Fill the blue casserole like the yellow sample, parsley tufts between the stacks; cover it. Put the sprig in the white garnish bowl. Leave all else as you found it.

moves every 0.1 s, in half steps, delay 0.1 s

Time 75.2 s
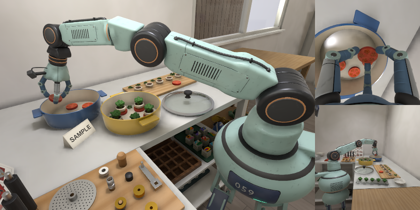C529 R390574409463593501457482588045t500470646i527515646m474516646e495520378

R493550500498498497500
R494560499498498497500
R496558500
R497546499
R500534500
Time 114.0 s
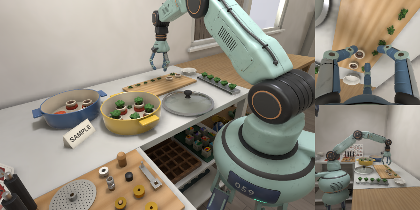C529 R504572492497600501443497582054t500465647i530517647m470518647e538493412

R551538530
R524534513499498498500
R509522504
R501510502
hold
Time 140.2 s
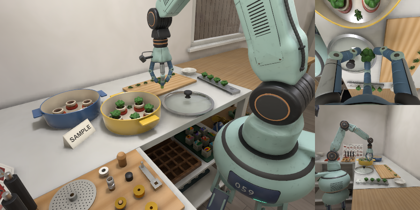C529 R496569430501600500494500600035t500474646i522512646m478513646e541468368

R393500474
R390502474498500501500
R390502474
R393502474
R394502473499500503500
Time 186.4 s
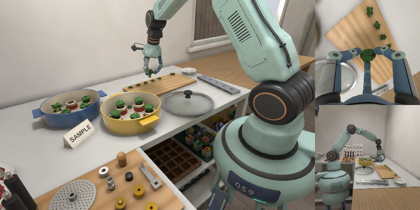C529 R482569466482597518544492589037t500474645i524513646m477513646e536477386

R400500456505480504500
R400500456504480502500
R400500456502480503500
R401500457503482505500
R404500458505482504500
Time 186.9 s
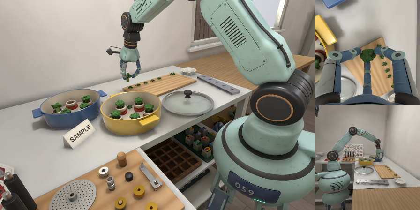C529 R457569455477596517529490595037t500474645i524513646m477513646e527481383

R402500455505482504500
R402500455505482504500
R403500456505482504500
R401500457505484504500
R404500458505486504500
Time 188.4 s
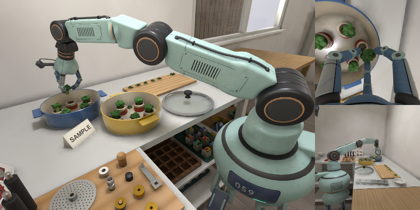C529 R395570427466592517498482598037t500474645i523513646m477513646e496520382

hold
hold
R500500500
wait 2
R500514500501494497500
R499530503501488494500
R499548503500488493500
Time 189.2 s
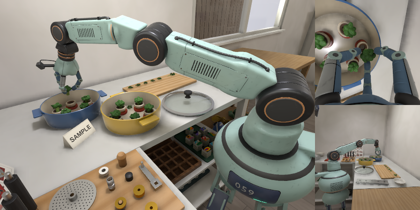C529 R395572427466593516494481598037t500474645i523513646m477513646e496521382

R498558501499492494500
R499552498
R500534500i495498499m504498499
R500514500500500500500t500501500i498499500m501499500
R501506502t500499500i501501500m499501500
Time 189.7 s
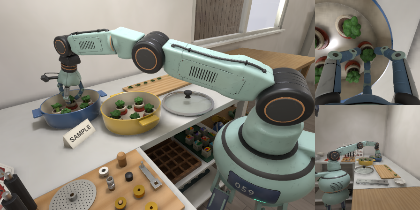C529 R395584427469594514489482598037t500474645i524513646m477513646e494527384

Rt500496500i503502500m497502500
R500502500
hold
hold
hold
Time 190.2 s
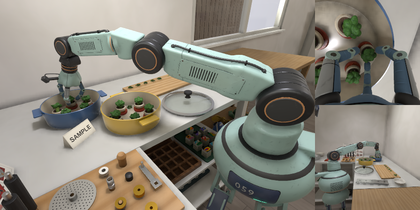C529 R395585427469594514489482598044t500470645i527515646m474515646e494527384

R500496500
R506482499
R512464497t500499501i501501500m498501500
R515446502t500498501
R516440511501500502500t500498501m498501500
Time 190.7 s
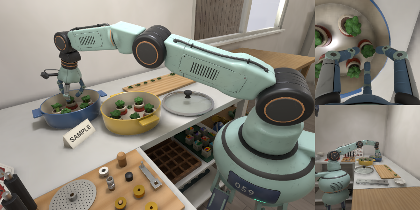C529 R397577427469594514489482598046t500469646i527516646m473515646e496521383

R516458518500500500500t500498500i501501500m499501500
R515486521
R508500516t500499500
hold
hold
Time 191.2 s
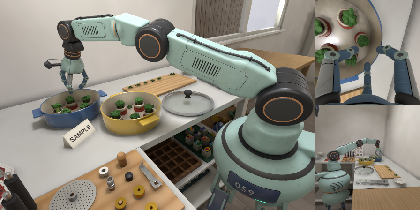C529 R400572431469594514489482598049t500467646i528516646m472516646e498519385

hold
Rm499501501
Rt500493503i506504503m494504503
Rt500477505i520511505m480512505
Rt500461503i532518503m468518502
Rt500462499i535520498m465520498
Rt500473495i526515495m475515495
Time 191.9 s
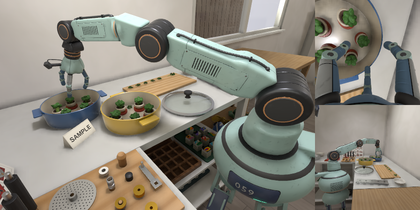C529 R400572431469594514489482598105t500437651i551530651m448530651e498519385

Rt500487496i514508496
Rm495503498
Rt500498499
hold
Rt500501500i499500500m501499500
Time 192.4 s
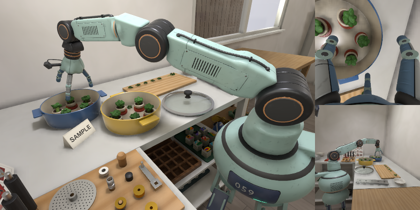C529 R400572431469594514489482598142t500418647i571541647m429541647e498519385

R509500506499502498500t500513500i490494500m510494500
R523500519498504497500m510494500
R545500536495510496500t500511499i491495499m509495499
R566500551492516495500t500506499i492495499m509495499
R578498558490520492500t500505500i491495500m510494500
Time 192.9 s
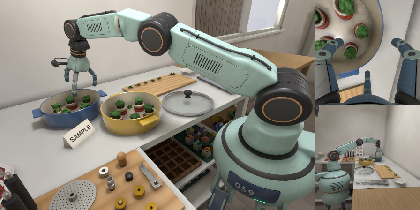C529 R409572438472595512496486599119t500433646i558534647m442534647e502512387

R584498564488522488500t500505500i490494500m511494500
R583500566488526488500t500506500i490494500m511494500
R583500566488528488500t500507500i490494500m510494500
R584500564487530487500t500508500i490494500m510494500
R581502563489528486500t500508500i490494498m510494496
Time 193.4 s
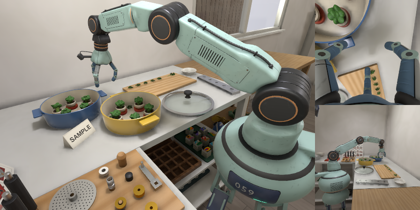C529 R430572454484598507517495598092t500441646i545526647m456526647e508508394

R581508563492528486500t500508500i490494493m510494492
R584516564492528486500t500509500i490494490m512493487
R576528559493524488500t500509499i489494488m511494490
R565544552494520490500t500512494i490494492m509494494
R546550537496516490500t500512490i495497496m503498498
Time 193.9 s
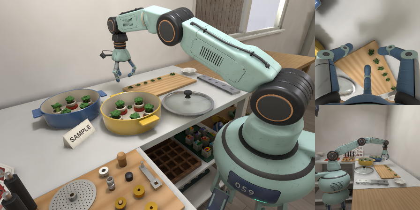C529 R453578472497600501542500591054t500457645i527515634m474515634e515513408

R526546519499510494500t500513488i497499499m503498499
R509532506500506496500t500511491i497499499
R501514502t500509495
Rt500502502i493495496m507496496
Rt500494504i499499500m501500500
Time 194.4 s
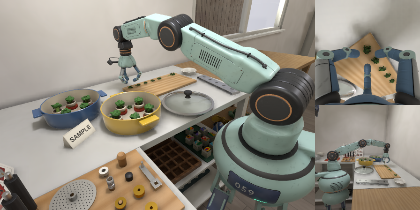C529 R457585475501600500547499588036t500473633i522513632m478513632e515517410

Rt500498500
Rt500505497i500501501m499501501
Rt500506497i501501501m498501501
Rm499500500
hold
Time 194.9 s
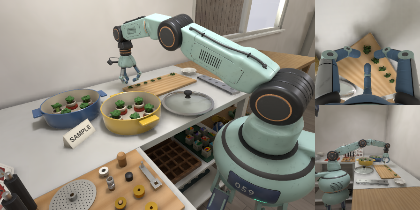C529 R457585475501600500547499588035t500474633i522513633m478513632e515517410

hold
R501514497
R501526497499500503500
R499536498
R499538498
R499532498
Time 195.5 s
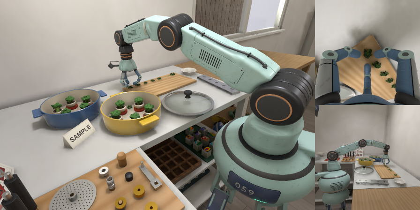C529 R457591474500600500547500588035t500474633i522513633m478513632e515516410

R500522500t500505500i496497500m504498500
R500512500
R500506500i496497500m504498500
Rt500503500i496498500m504498500
Ri496498500
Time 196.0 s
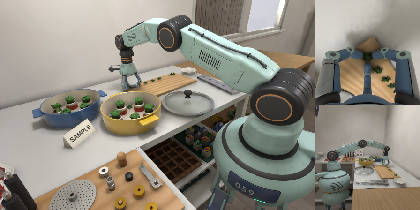C529 R457595474499600500547500588026t500479632i518510632m481511632e514518410

Rt500503500i496498500m504498500
Rt500499499i498499499m501499499
Rt500501498i496498497m504498497
hold
Rt500503499i495497498m504498499
hold
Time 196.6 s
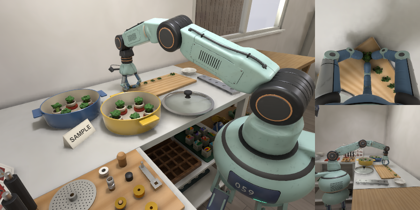C529 R457595474499600500547500588023t500479631i517509632m483509631e514518410

R500500500
R499484498502498499500
R495462496504496500500
R481436484508492502500i497497498m503499498
R462422469514488503500
R441434454518484503500
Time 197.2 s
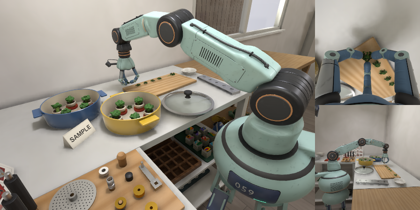C529 R454585472498600505543496590023t500479632i516509633m484509632e514513407

R425450443521480504500
R416472436523480503500
R416486436523480503500
R415494435522478501500
R415498435523480500500
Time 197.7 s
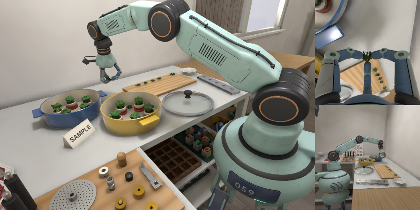C529 R433575456493597524526478594023t500479632i517509633m484509632e508506392

R412502432523480500500
R414502433522482501500m502498499
R420502439519486500500
R425504443516488500500
R442506458512490500500
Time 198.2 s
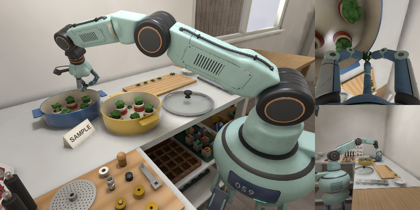C529 R409575438488590542510459591023t500479632i516509633m484509632e498514379

R465506474506494499500
R484504489
hold
R500502500
hold
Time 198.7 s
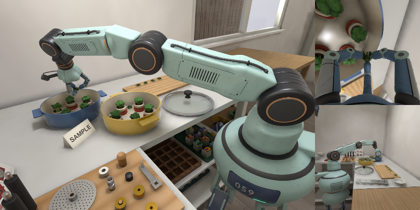C529 R402576433487588545506456589023t500479632i516509633m483509632e493526377

R500500500
hold
hold
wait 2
R500522500
R498546501502500499500
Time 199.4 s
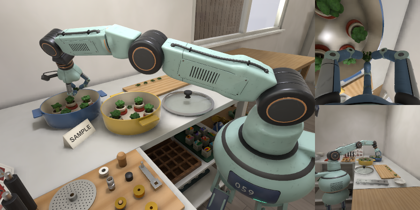C529 R403576433487588545506456589023t500479632i516509633m483509632e493525377

R497562499
R497568499
R500554500
R500534500t500502499i497497498m501498499
R500516500t500501500i499499500m500499500
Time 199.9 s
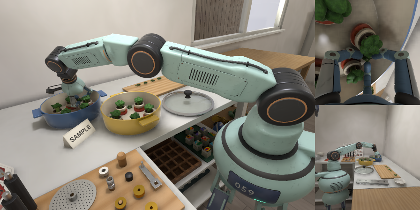C529 R402591433488588546506455589023t500479632i516509633m483509632e492528376

R500508500t500499500i501501500m499501500
Rt500497500i503502500m497502500
hold
hold
hold
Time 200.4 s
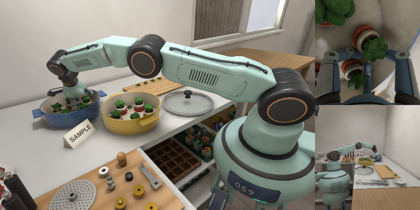C529 R402594433488588545506455589027t500478632i518510633m481510632e491528376

R499480498t500497501
R501454502501498502500t500496501
R511424510498496501500t500499500i501501500
R526410519496494498500t500498500i503502500m497502500
R548426536493492493500t500499500
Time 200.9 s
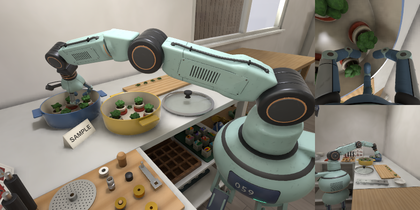C529 R404581435486589544504456590031t500475632i520511633m480511632e495520377

R569452552491490489500
R583476562490490487500
R586492564489488490500
R584498564490488492500
R587498566490488492500
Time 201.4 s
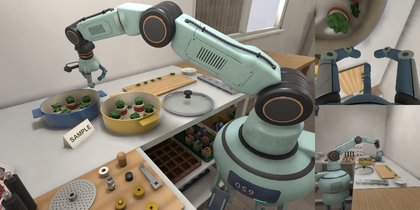C529 R422573448490593536493463593036t500474632i522513633m477513632e503506382

R586500564488486491500
R587500566488486491500
R585500563488486491500
R586500564488484491500
R585500565489486493500
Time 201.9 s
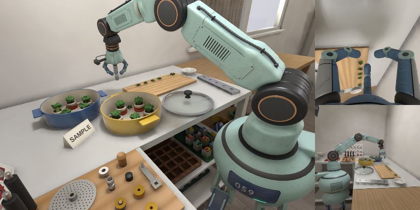C529 R446572466493597525478474594036t500474632i522513633m477513632e514499393

R587500566489486493500
R585500563489486493500
R586500564489486493500
R586502564489486493500
R587504566490486495500
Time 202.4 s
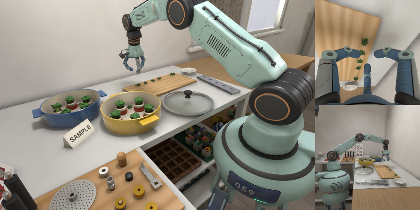C529 R469572483496599513463487592036t500474632i522513633m477513632e523500406

R584510564491486496500
R584518561491488496500
R578534558491490496500
R565546549492492495500
R540548532495494496500
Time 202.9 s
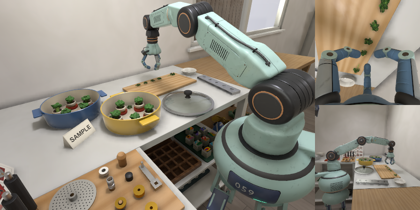C529 R492577501499600503452497588036t500474632i522513633m477513632e533510422

R518540515497496499500
R505524504
hold
R500502500
hold
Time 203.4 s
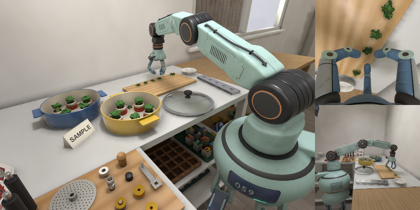C529 R498585505500600500449500586036t500474632i522513633m477513632e535516427

R500500500
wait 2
R500512500
R501526502
R501536502499498498500
R501536502
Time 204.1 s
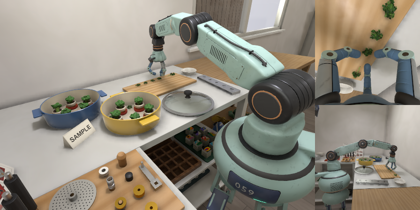C529 R498588505500600500449500586036t500474632i522513633m477513632e535517427

R500530500
R500522500t500506500i496497500m504498500
R500510500
R500506500i496498500m504498500
Rt500503500i496498500m504498500
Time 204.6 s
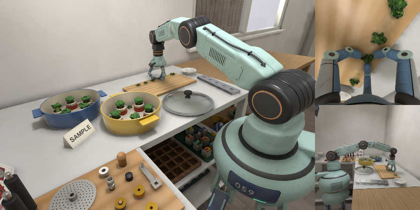C529 R498595505501600500448501586028t500479632i519511632m480511632e534519428

Ri496498501m504498501
Rt500498501m500500501
Rt500499499i499499499m502499499
Rt500501498i496498497m504498497
hold
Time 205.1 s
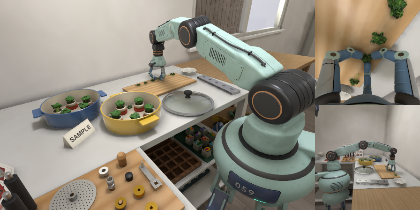C529 R498595505501600500448500586024t500479632i516509632m482510632e534519428

Rt500503499m504498498
hold
R502500499
R499484498500502500500m504497499
R497464495500504500500
R483440480498508501500t500502500i498500500m503498499
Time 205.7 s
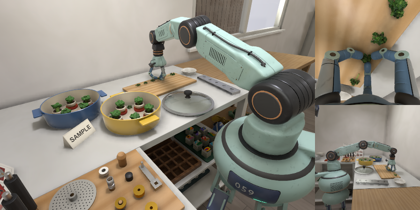C529 R498594505501600500449501586023t500480632i516509631m483510632e534518427

R469430460498512501500
R453440442497514499500
R440458429496516500500i498499499
R435478425496518500500
R433488421496520500500
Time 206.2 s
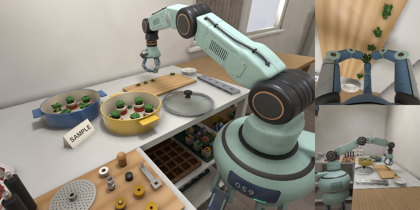C529 R487578491500600498461502592023t500480632i516509632m483510633e529505416

R432496420496520500500
R432498420496522500500
R435500420494522501500
R435500420494522501500t500502499m503497498
R432500420494522499500
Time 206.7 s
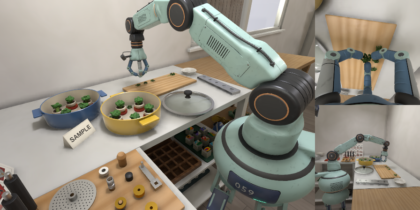C529 R470577471499600494478506597023t500480632i516509632m483510633e522500406

R433500421494522499500
R432500420496522500500
R436500422496522500500t500502498i497499499m504496497
R432500420494522499500t500503498
R433500421494522499500
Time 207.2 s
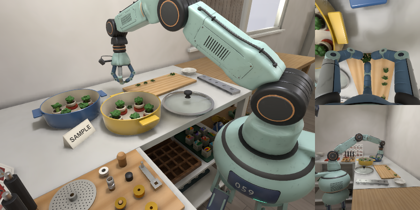C529 R452577448499600490500510600023t500480632i516509632m483510632e515500395

R432500420493522500500
R432498420494522499500
R432500420494520499500
R435502420496518500500
R435500420496518500500
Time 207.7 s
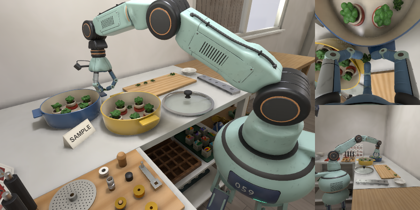C529 R433577426498599486520514597022t500480632i515509632m483510632e506505386

R434500423494516499500
R435502425494516499500
R442504432497514499500
R460502450497508499500
R474504469498504501500
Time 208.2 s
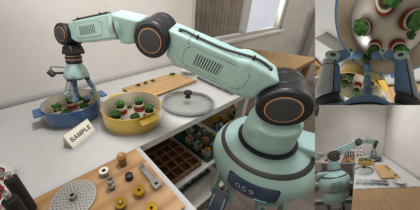C529 R416577404498599483535516592022t500480632i515509632m483510632e497516380

R487504487
R495504496
hold
hold
hold
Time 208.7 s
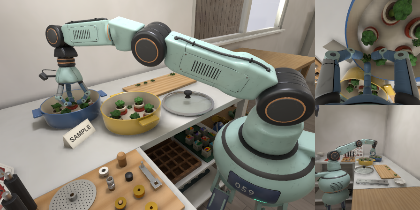C529 R412578400497598483537517591022t500480632i515509632m483510632e495520379

hold
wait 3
R502506499494496499500
R502516499488492500500
R503538501487490501500
R503554501487488501500
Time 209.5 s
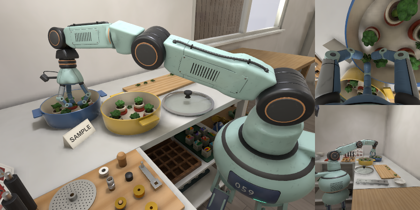C529 R413582400498597476532523592022t500480632i515509632m483510632e494524382

R502560499489492502500
R500556500
R500540500500500500500
R500526500t500502499i499499499m503497498
R500516500t500501500i499500500m501499500
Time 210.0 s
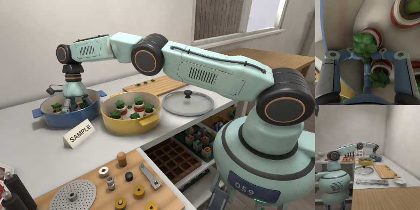C529 R413594400499596472529528592022t500480632i516509632m483510632e494529383

Rt500499500i501501500m499500500
Rt500497500i503502500m497502500
hold
Ri502501500
Rt500498500
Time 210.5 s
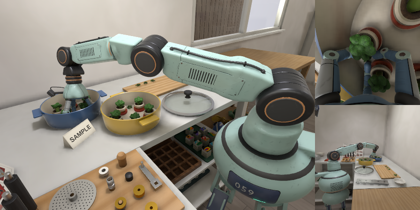C529 R413596400499596472529528592026t500478632i518510632m483511632e493529383

R502496499t500498500m496501501
R502478499502500503500
R500454500505498509500t500498500m495501501
R494426501512496516500t500499500m495501500
R486412508519494523500t500495500i506503500m491503500
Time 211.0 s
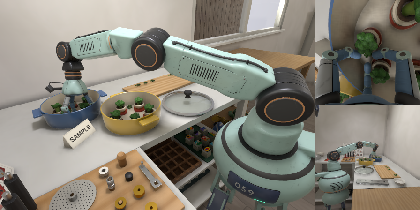C529 R412587400493597475525526593030t500476632i518510632m479512633e496520380

R472418519524492528500t500490504i516509510m483509509
R457440529525492529500t500485512i516509512m487508512
R441466538524492528500t500485513i511507510
R436484541522492524500i508505506m496504506
R448500534517494516500m498502503
